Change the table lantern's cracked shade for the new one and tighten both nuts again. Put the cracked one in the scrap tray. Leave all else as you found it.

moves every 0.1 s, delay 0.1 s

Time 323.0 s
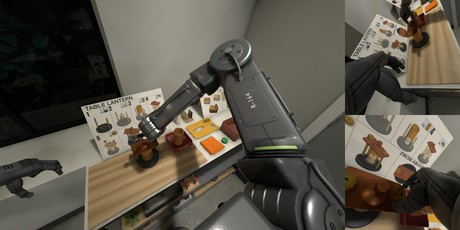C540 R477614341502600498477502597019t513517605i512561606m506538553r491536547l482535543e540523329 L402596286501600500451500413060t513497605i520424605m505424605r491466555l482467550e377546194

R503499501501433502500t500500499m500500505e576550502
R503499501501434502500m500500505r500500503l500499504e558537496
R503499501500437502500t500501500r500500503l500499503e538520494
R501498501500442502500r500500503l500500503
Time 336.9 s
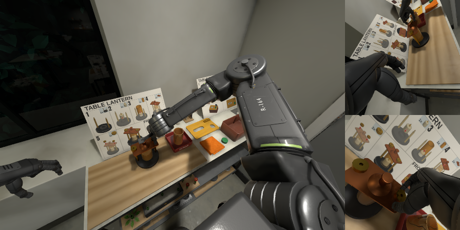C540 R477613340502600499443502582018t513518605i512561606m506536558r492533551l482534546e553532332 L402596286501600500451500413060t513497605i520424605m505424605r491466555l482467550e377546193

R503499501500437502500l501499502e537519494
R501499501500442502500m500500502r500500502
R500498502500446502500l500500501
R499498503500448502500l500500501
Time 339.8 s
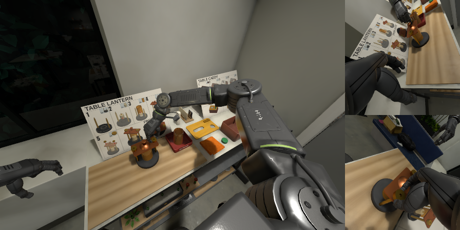C540 R477614341501600500422500438010t513523604i512556605m506536558r492534551l482533546e560549334 L402596286501600500451500413060t513497605i520424605m505424605r491466555l482467550e377546194

R502499500500534501500
R502499500500534501500m500500497r500500498l500501498
R502499500501535501500
R502499500501535500500e506483495
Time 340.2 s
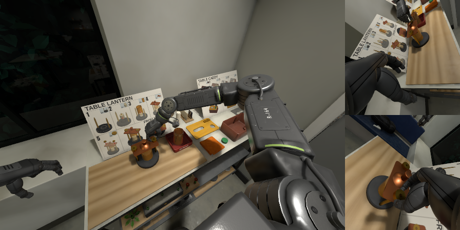C540 R477614341501600500404501472010t512524604i512556605m506536555r492533549l482534544e566545332 L402596286501600500451500413060t513497605i520424605m505424605r491466555l482467550e377546194

R501499500500535500500t503518494m500501499r500501499l500501499e505487496
R501499499500534500500e507495497
R502499499500534501500e506506499
R502499500501533501500
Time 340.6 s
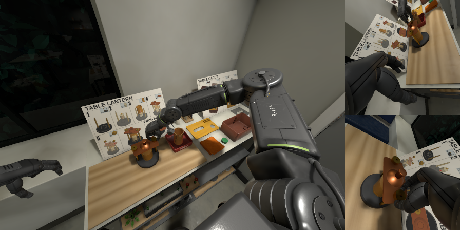C540 R478614341501600500400501510010t510524604i512556605m506537553r492534548l482535543e568540331 L402596286501600500451500413060t513497605i520424605m505424605r491466555l482467550e377546194

R502499501501528501500t507518494i503480493r500501499
R502499500500494500500
hold
hold
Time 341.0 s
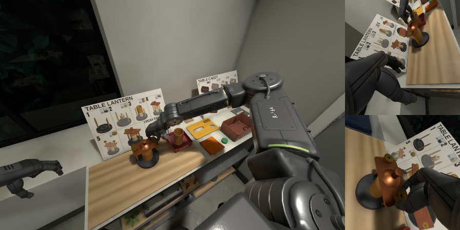C540 R478614341502600500403502526010t510524604i512556605m506537553r492535547l482535543e570543331 L402596286501600500451500413060t513497605i520424605m505424605r491466555l482467550e377546194

hold
hold
R501499499500505500500e502504500
R501499499500510500500e501510501
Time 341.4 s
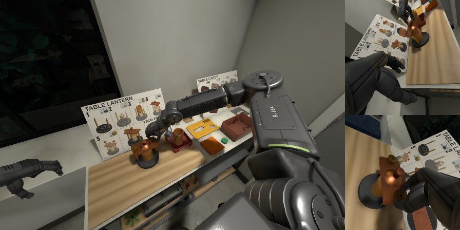C540 R478614341501600500402501518010t512523604i512556605m506537553r492535547l482535543e569542331 L402596286501600500451500413060t513497605i520424605m505424605r491466555l482467550e377546193

R501500499500512500500
R502500499500512500500
Rt507519494r499501500
hold
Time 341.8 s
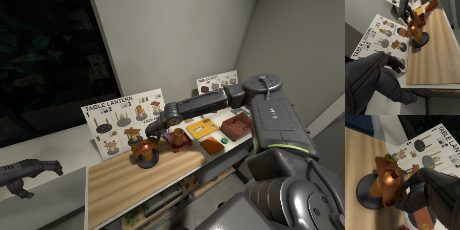C540 R477614341501600499404501530011t510523604i512556605m506537553r492535547l482535543e570544331 L402596286501600500451500413060t513497605i520424605m505424605r491466555l482467550e377547194

hold
hold
Rt509519494i503481494
hold
R501499500500502500500t505510498i501490498
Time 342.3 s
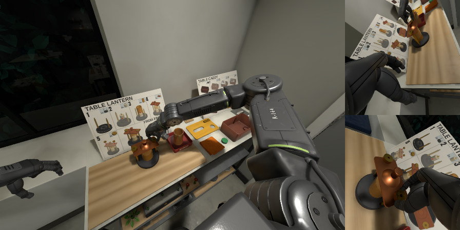C540 R478614341501600499405501531011t510523604i512556605m506537553r491536547l482535543e570544331 L402597286501600500451500413060t513497605i520424605m505424605r491466555l482467550e377546194

R501499499500503500500t499500500i500499500
Rt500499500i500501500
Rt500499500i500501500
R502496500t501498500i500501500
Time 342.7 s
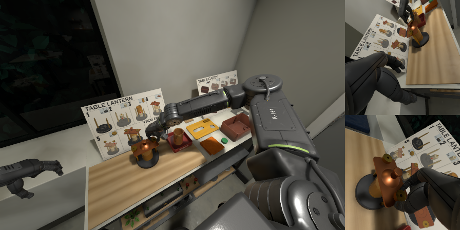C540 R477614341501600499406501534013t509522604i512558606m506537553r491536547l482535543e570545331 L402596286501600500451500413060t513497605i520424605m505424605r491466555l482467550e377546194

R501489500500499500500t501497500i500502500
R501479499t502494500i500506499m500499503r500500501l500500502
R502467499i500506499m500500505r500498505l500499503
R513462496501500501500t502496500i500503499m500500505r500499504l500498505
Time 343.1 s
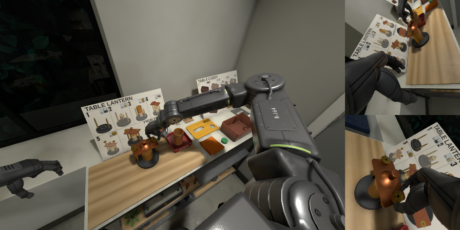C540 R478610341501600499406501533020t511517604i512562605m506537555r491536548l482535544e570543330 L402596286501600500451500413060t513497605i520424605m505424605r491466555l482467550e377546194

R532465492501501501500m499500505
R551473487i500499500m499500504r500499503l500500502
R565481484500502500500l501500501
R569488482m500500502r500499503l501500501
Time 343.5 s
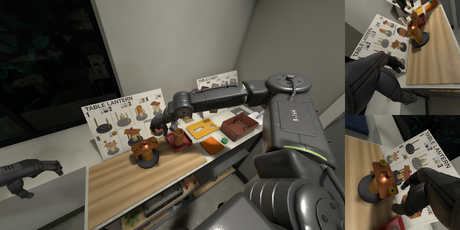C540 R488599338500600500406500534023t512515604i512564605m505537561r491534553l481533548e581541325 L402597286501600500451500413060t513497605i520424605m505424605r491466555l482467550e377546194

R567492483l501500501
R557494485500501500500l500500501
R544496488l500500501
R529497491
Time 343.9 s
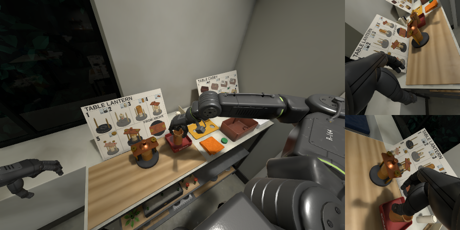C540 R508597334499600501407499536023t512515604i512564605m505537562r491533555l482533549e601550310 L402596286501600500451500413060t513497605i520424605m505424605r491466555l482467550e376546194

R516499495
R507500497499500499500
R503500499
hold
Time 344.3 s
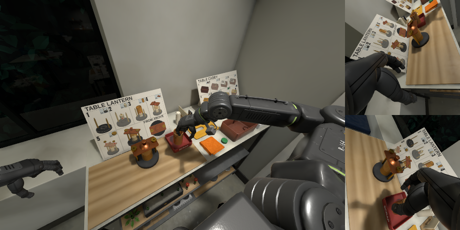C540 R514596332500600500407500536023t512515604i512564605m505537562r491533555l482533550e607554303 L402596286501600500451500413060t513497605i520424605m505424605r491466555l482467550e377546194

hold
hold
hold
R500499499
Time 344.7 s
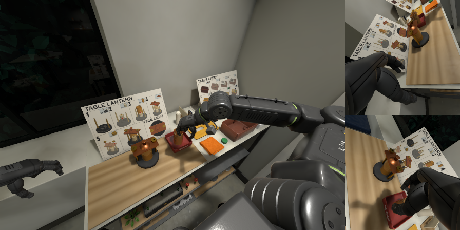C540 R514596332500600500407500536023t512515604i512564605m505537562r491533555l482533550e607554303 L402596286501600500451500413060t513497605i520424605m505424605r491466555l482467550e377546194

hold
hold
hold
hold
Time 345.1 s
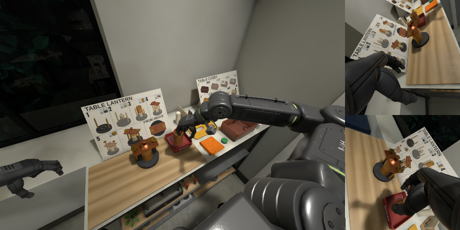C540 R514596332500600500407500536023t512515604i512564605m505537562r491533555l482533550e607554303 L402596286501600500451500413060t513497605i520424605m505424605r491466555l482467550e377546194

done
